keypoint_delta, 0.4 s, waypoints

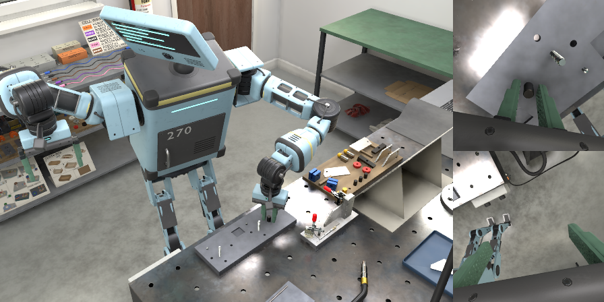R -452 700 884, 0 100 0, -88 0 -48, 110. L 126 1088 1084, 0 100 0, -94 0 35, 24. Base. Camera 1125, -1 59 80, 100 2 0

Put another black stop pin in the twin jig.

R500500500 L501487500495501502504501499
